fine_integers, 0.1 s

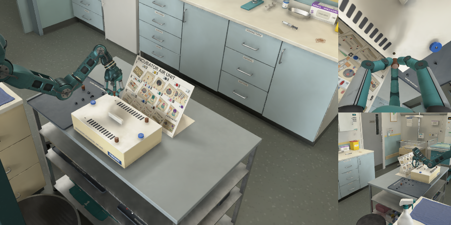R 578 -136 167, 0 0 -100, -25 97 0, 14, tips 0 -13 152, 14 8 152, -15 8 152. Base. Camera -417 -1290 1308, 60 47 -65, 64 -76 4
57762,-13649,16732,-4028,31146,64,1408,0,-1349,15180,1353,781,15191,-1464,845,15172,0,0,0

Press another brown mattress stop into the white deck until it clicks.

57603,-14116,15008,-3932,31128,85,20,0,-253,14624,-106,-66,14366,4,-8,14352,3,0,1
